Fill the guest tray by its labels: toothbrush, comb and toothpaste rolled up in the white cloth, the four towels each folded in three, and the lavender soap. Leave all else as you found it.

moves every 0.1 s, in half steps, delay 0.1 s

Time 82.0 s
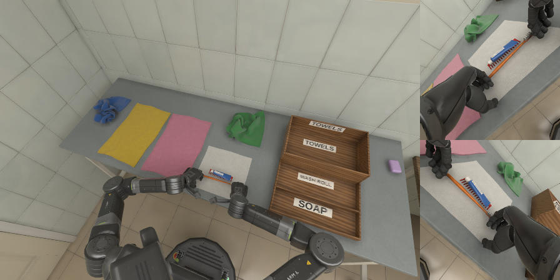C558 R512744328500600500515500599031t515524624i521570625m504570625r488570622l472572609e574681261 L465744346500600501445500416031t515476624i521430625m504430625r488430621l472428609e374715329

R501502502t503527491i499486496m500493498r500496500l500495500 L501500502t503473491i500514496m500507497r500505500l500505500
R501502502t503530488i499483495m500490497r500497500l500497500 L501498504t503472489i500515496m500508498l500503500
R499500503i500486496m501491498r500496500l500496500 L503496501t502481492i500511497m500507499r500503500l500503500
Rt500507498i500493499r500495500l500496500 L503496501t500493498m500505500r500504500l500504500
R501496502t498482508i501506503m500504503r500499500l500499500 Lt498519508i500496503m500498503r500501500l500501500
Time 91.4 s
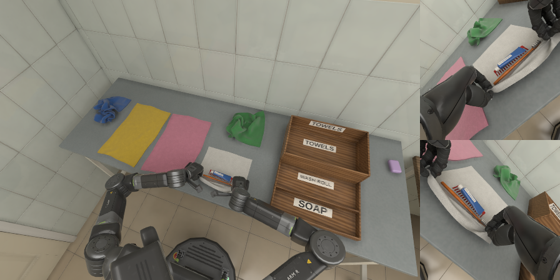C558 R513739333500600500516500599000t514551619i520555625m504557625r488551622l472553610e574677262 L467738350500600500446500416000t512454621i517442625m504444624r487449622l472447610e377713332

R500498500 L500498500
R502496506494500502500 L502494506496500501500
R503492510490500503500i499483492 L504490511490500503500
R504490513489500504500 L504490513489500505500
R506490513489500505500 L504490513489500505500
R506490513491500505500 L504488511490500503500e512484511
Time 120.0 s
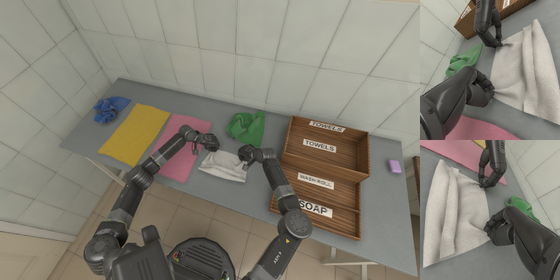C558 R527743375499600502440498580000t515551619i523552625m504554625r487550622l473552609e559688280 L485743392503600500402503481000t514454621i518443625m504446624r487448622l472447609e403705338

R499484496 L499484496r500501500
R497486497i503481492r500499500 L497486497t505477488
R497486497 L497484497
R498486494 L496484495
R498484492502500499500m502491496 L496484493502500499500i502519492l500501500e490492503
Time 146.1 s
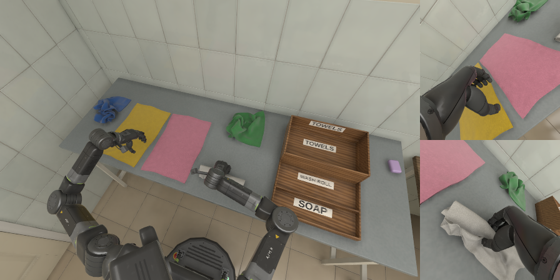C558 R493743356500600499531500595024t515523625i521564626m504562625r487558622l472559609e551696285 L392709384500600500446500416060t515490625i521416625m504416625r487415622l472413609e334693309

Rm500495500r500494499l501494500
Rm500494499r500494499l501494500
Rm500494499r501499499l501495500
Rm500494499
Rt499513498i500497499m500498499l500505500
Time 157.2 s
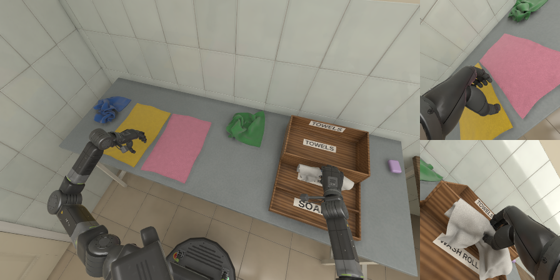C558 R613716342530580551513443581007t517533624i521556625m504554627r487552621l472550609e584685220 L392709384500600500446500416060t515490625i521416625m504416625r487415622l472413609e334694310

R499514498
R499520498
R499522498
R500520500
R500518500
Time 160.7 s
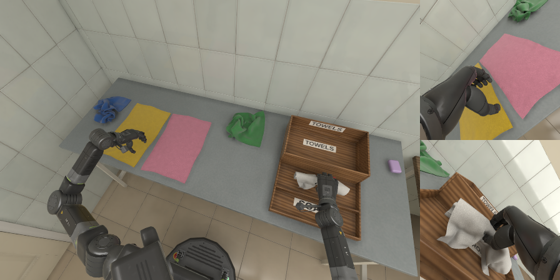C558 R610727337531580551512443581006t517533624i521556625m504553627r487552621l472550609e583690215 L392709384500600500446500416060t515490625i521416625m504416625r487415622l472413609e334694310

R496504489
R495504489497502503500
R495504489
R495504491497502503500
R497506490
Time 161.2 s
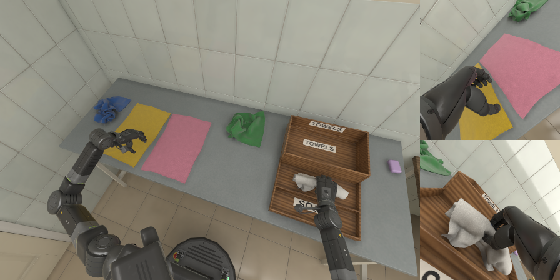C558 R609729334530582549515445583006t517533624i521556625m504553627r487552621l472550609e583689213 L392709384500600500446500416060t515490625i521416625m504416625r487415622l472413609e334694310

R498502492
hold
hold
hold
hold
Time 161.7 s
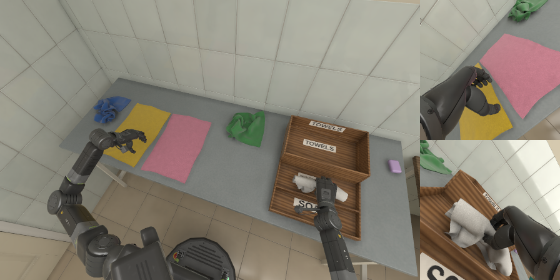C558 R609729333530582548515446583006t517533624i521556625m504553627r487552621l472550609e583689213 L392709384500600500446500416060t515490625i521416625m504416625r487415622l472413609e334694310

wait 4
R499500498497502503500
R496504495491502505500
R496506495489502505500
R498506494489504505500
R498506494489504505500
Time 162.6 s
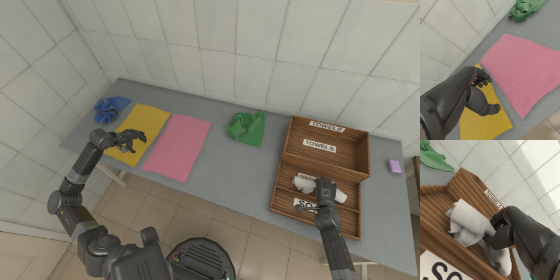C558 R609731332528586542519452586006t517533624i521556625m504553627r487552621l472550609e583688214 L392709384500600500446500416060t515490625i521416625m504416625r487415622l472413609e334694310

R498506492491502505500
R498506492491502505500e502488506
R498506494489504505500
R499504496489504505500
R497506499488502508500
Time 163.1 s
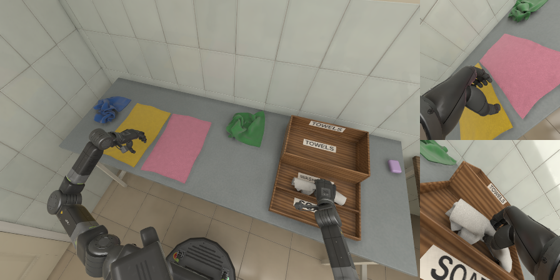C558 R608733331525591534523461589006t517533624i521556625m504553627r487552621l472550609e584686215 L392709384500600500446500416060t515490625i521416625m504416625r487415622l472413609e334693309

R500506500488502508500
R498506501488504508500
R499504498490504507500
R499504498490502507500
R499506498488502508500
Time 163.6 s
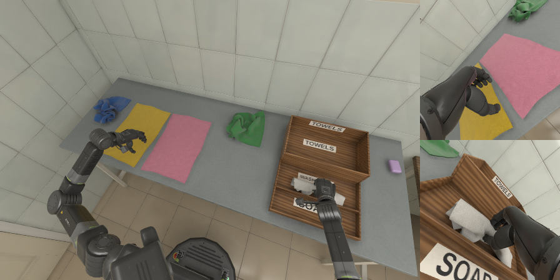C558 R608736330518596522528473592006t517533624i521556625m504553627r487552621l472550609e584685219 L392709384500600500446500416060t515490625i521416625m504416625r487415622l472413609e334693309

R500504500488502508500
R500502500493502504500
hold
R497498499
hold
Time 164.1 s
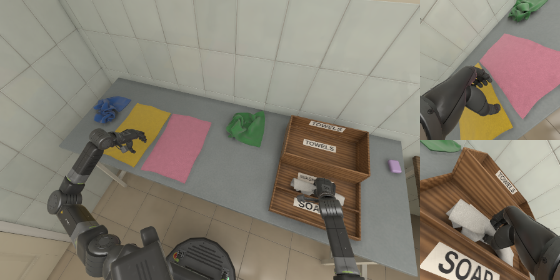C558 R608737330515598516530480593006t517533624i521555625m504553627r487552621l472550609e584686222 L392709384500600500446500416060t515490625i521416625m504416625r487415622l472413609e334693309

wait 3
R500498500t500513496i500495498m500495497r500501500l500501500
R501498502t499508498i500499499m500501498r500504501l500505500
Rt498502500i500503500m500507500r500507501l501507500
R500496500t498498500i500506500m500508499r500509501l500512500
R500496500t499499500r500506500l499508500
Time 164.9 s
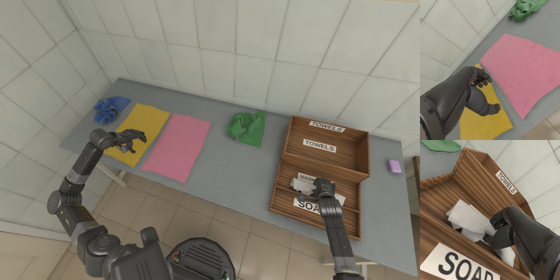C558 R608737330515597516530480593007t516534624i521557625m504556626r487556621l472554609e584686222 L392709384500600500446500416060t515490625i521416625m504416625r487415622l472413609e334693309

R501496502t499495500i500507500m500506499r500506500l500509500
Ri500505501m500503500r500503500l500504500
R501498502498500501500t500493500i500506500m500505500r500505500l501506500
R501498502t500497500i500502500m500503500
R501496504499502503500t501496500i500503500m500504500r500505500l500505500
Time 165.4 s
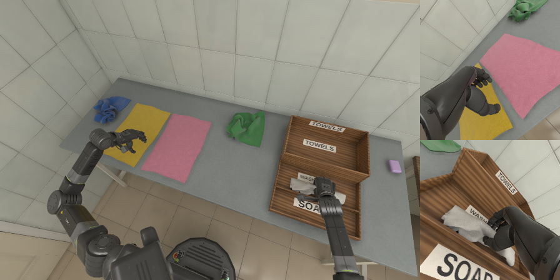C558 R608737331515598516530480593021t514529624i521566625m504564625r487564622l472566609e584686223 L392709384500600500446500416060t515490625i521416625m504416625r487415622l472413609e334693309

R503496503499502503500m500503500
R503496501497502503500t500496500i500503500m500504500r500504500l500504500
R501496502
R501496504499500503500t500496500i500504500m500504500r500504500l500504500
R501496504499500503500i500503500
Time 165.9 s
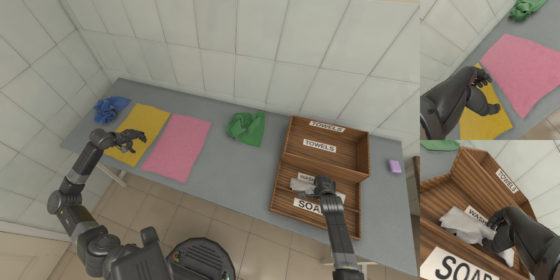C558 R609737332513598514532483593032t515523624i521570625m504570625r487571622l473573609e584686226 L392709384500600500446500416060t515490625i521416625m504416625r487415622l472413609e334693309

R501496502497502503500t500496500i500504500m500504500r500504500l500505500
R501498502l500503500
R501498504499500503500t500495500i500504500m500504500r500504500l500504500
R501496502499500503500t500497500i500502500m500502500r500502500
R500490500499500503500t500497500i500503500m500503500r500503500l500503500
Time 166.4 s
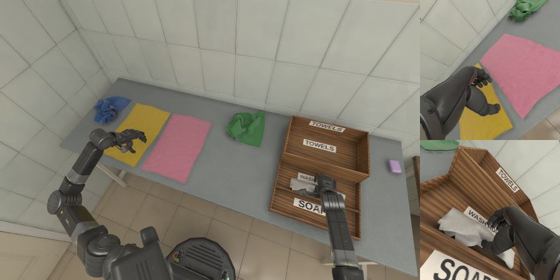C558 R609737333510599512533485593041t515519624i521575625m504575625r487576622l472578610e584686227 L392709384500600500446500416060t515490625i521416625m504416625r487415622l472413609e334693309

R502486499497502503500t500498500i500502500
R502484499t500497500i500503500m500503500r500503500l500503500
R500484500499502503500
R499486498499500504500t500498500i500502500m500502500r500502500
R500484500499500504500t500498500i500502500m500502500r500503500l500502500
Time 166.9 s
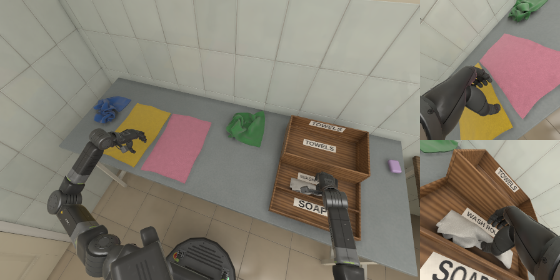C558 R609734333508599510534488593049t515515624i521579625m504579625r487579622l472582610e584685229 L392709384500600500446500416060t515490625i521416625m504416625r487415622l472413609e334693309

R500484500499502504500i500502500r500502500
R500484500499502503500t500498500i500502500m500502500r500502500l500502500
R499484498499500503500i500502500
R501484497499500503500t500497500i500502500m500502500r500502500l500502500
R504478492499500503500i500502500m500502500
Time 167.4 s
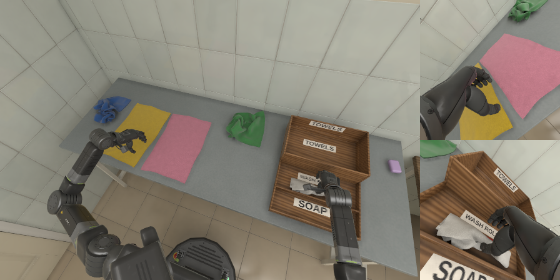C558 R609730334505600509535490593054t515512624i521582625m504582625r487582622l472584610e584684230 L392709384500600500446500416060t515490625i521416625m504416625r487415622l472413609e334693309

R508472485i500502500m500502500r500502500l500502500
R511468482t501498500m500502500r500502500
R509468482i500502500m500502500r500502500l501502500
R509468481t500498500m500502500r500502500
R509468481t500498500i500502500m500502500r500502500l500501500
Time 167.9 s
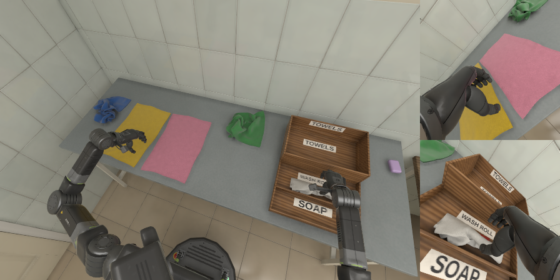C558 R612723330504600508535491593060t515509624i521585625m504585625r487585622l472588610e584682227 L392709384500600500446500416060t515490625i521416625m504416625r487415622l472413609e334693309

R511468482t500498500i500502500m500502500r500502500l500501500
R510470484
R505482488
R501492496
hold
